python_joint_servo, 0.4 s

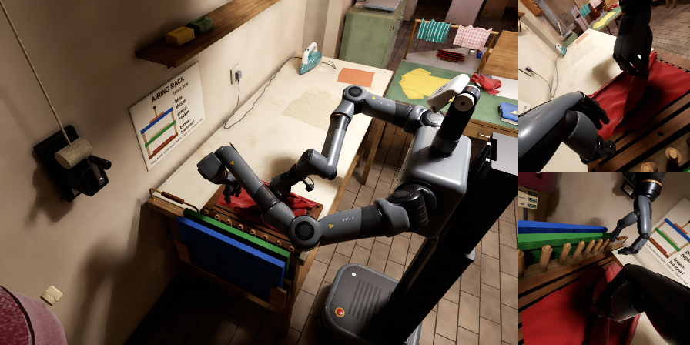R joints 92 27 -90 108 52 -68 90, 494 165 948, -2 -1 -100, 93 37 -2, 0, tips 15 38 125, 24 50 125, 6 50 125, -13 47 121. L joints 60 51 -34 70 95 -94 -61, 646 263 983, -2 13 -99, -4 99 13, 30, tips 17 -23 124, 26 -70 125, 6 -70 124, -15 -71 121. Torso joints 630. Base. Camera 169 935 1885, 35 -64 -69, -88 -48 0
right.servo_j([1.607, 0.474, -1.569, 1.889, 0.907, -1.191, 1.566])
right.gripper.move(0.000)
right.move_thumb(0.015, 0.038, 0.125)
right.move_index(0.024, 0.050, 0.125)
right.move_middle(0.006, 0.050, 0.125)
right.move_ring(-0.013, 0.047, 0.121)
left.servo_j([1.051, 0.883, -0.600, 1.213, 1.663, -1.640, -1.062])
left.gripper.move(0.030)
left.move_thumb(0.017, -0.023, 0.124)
left.move_index(0.026, -0.070, 0.125)
left.move_middle(0.006, -0.070, 0.124)
left.move_ring(-0.015, -0.071, 0.121)
torso.move(0.630)
base.move(0.000, 0.000, 0.000)

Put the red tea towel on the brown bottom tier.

right.servo_j([1.612, 0.338, -1.562, 1.810, 0.920, -1.327, 1.740])
right.move_thumb(0.018, 0.058, 0.118)
right.move_index(0.023, 0.039, 0.121)
right.move_middle(0.006, 0.044, 0.122)
right.move_ring(-0.013, 0.048, 0.121)
left.servo_j([1.218, 0.721, -0.656, 0.831, 1.596, -1.643, -1.233])
left.move_index(0.025, -0.070, 0.125)
